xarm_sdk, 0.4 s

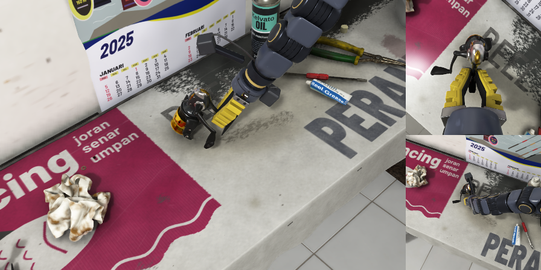R 570 124 57, 46 -30 -83, -61 -79 -5, 3. Camera 785 619 564, -23 -66 -72, -92 39 -6
arm.set_servo_cartesian([570.3, 123.9, 56.7, -176.6, -33.5, -39.5])
arm.set_gripper_position(26)

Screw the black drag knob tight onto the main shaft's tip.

arm.set_servo_cartesian([567.0, 124.7, 53.0, -177.9, -24.1, -36.6])
arm.set_gripper_position(0)
